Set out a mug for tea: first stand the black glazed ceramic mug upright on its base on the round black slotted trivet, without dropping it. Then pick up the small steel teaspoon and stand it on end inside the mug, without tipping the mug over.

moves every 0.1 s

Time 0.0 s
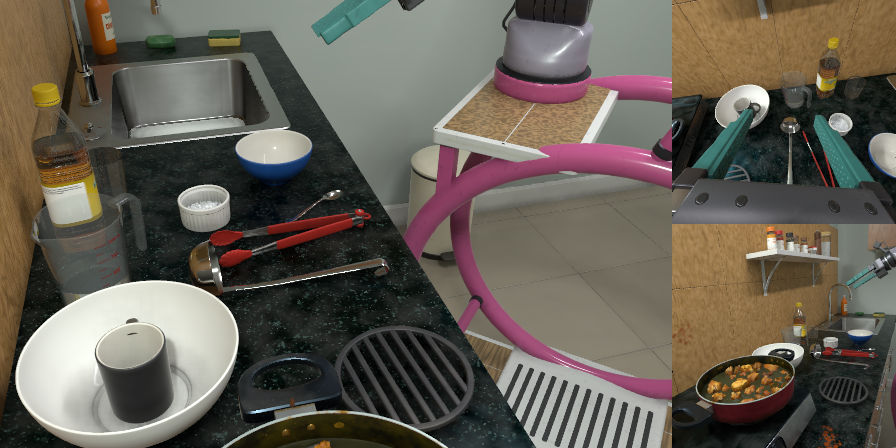C533 R494564458418553477486520597080e588466531

R501499500500500500464
R496504494501498500500
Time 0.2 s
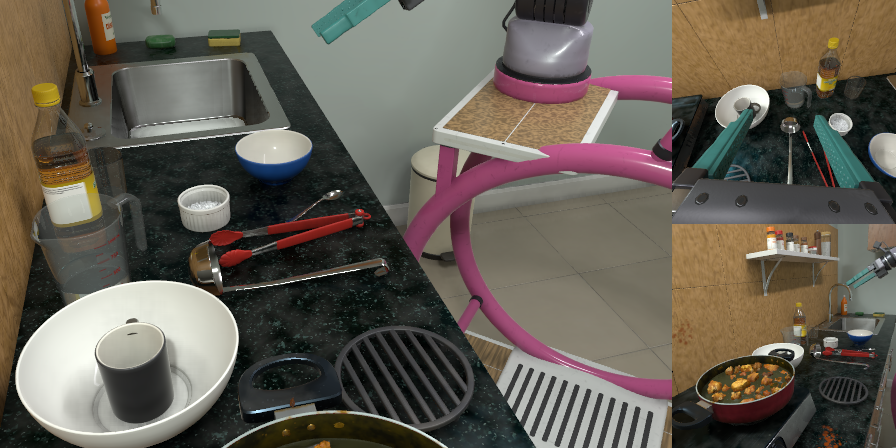C533 R494564458418553477486520597080e588466531

R488511484502495499500
R480517474504491498500
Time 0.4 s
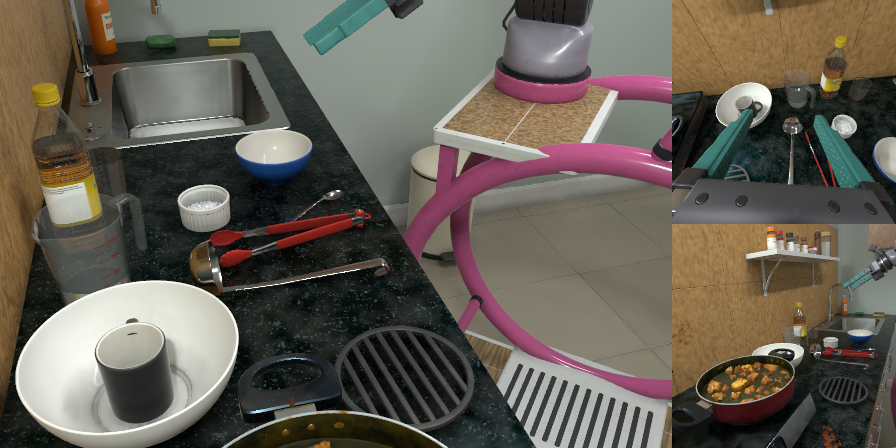C533 R490567454420554475482518597080e586467528

R477520469506486497500
R477522468507483496500
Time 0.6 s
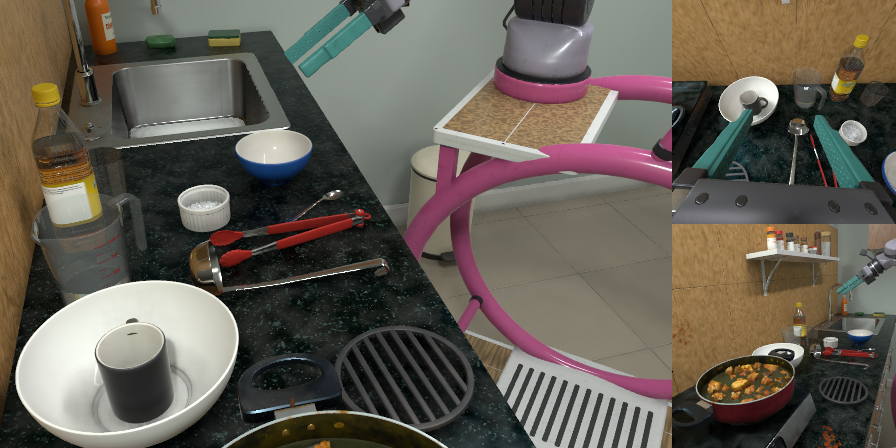C533 R486570449423556471475515596080e581469522

R477522468507482496500
R477522468507482496500
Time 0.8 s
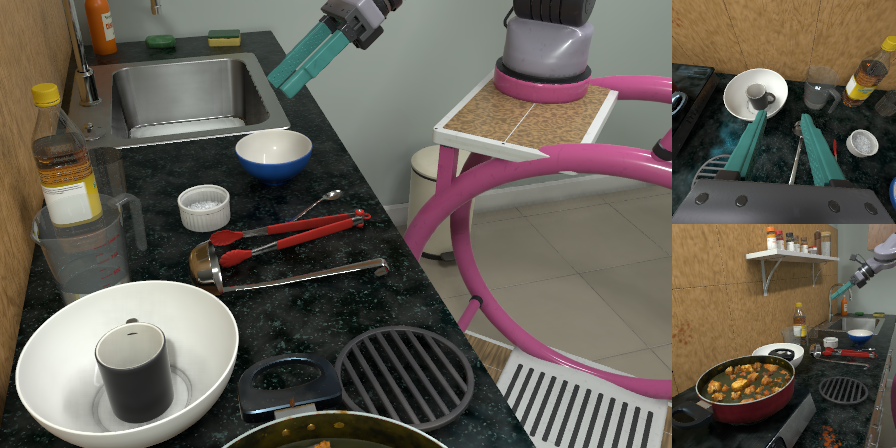C533 R480577440430561463461510591044e575472517

R478522468508482496500
R478522468508481496500
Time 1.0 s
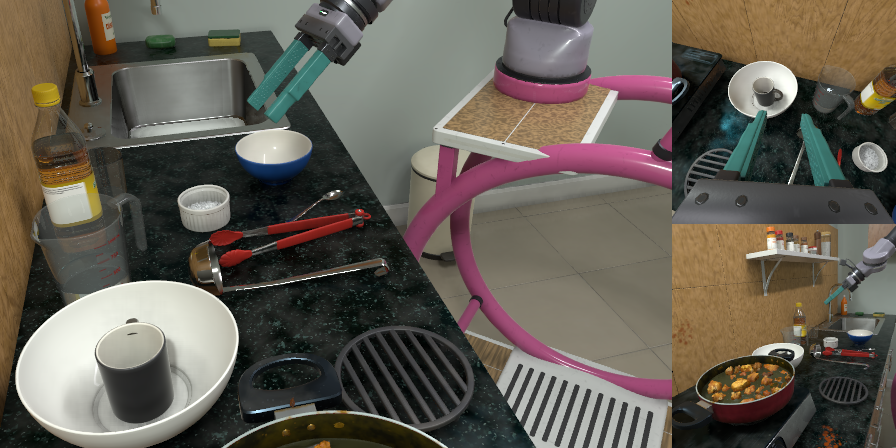C533 R475582434437566459449506586044e569475512

R478522468507481496500
R478523469507482496500
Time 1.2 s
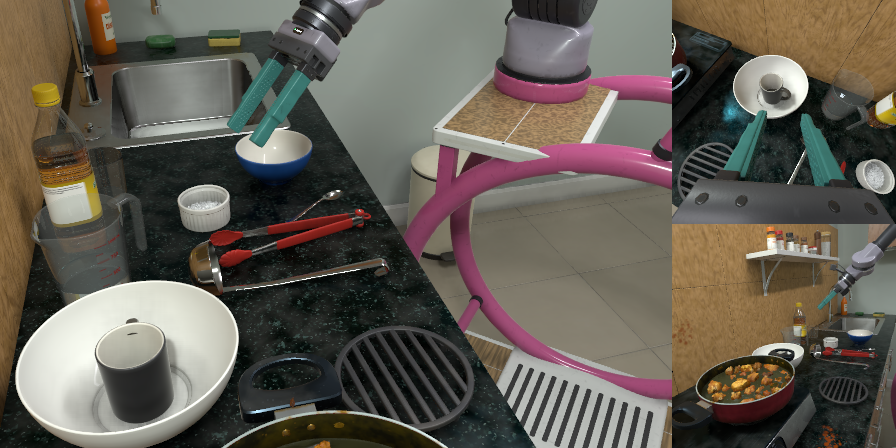C533 R470587427445570454438503579044e563480508

R479524469507482496500
R481524469508481497500e468530478
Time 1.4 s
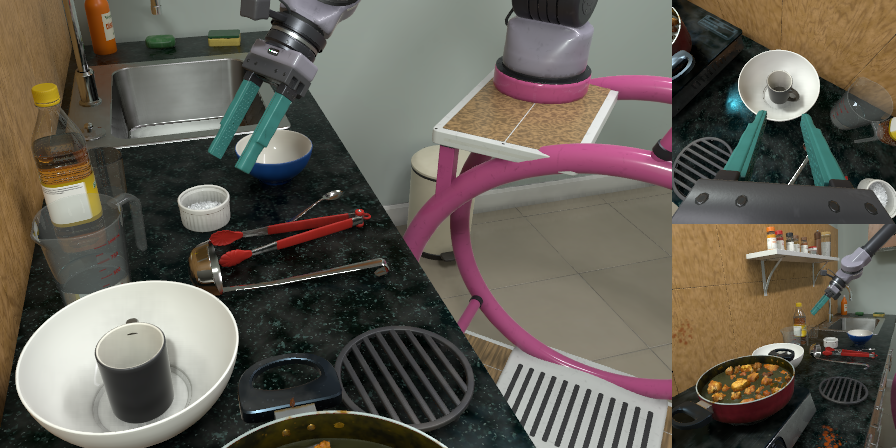C533 R467591422451573452431502573044e557486502

R480525471508482497500e466533479
R481526471507482496500e468537478
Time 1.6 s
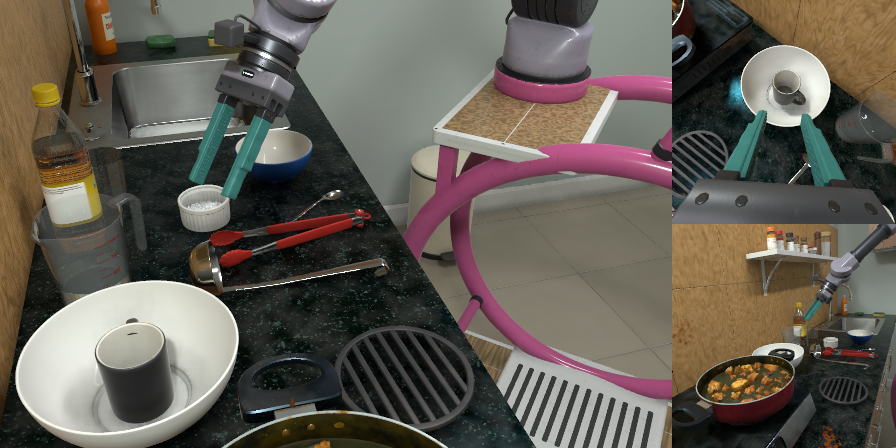C533 R462596416460577451422499563044e551492497

R481527471507482496500e468541478
R482528472507482496500
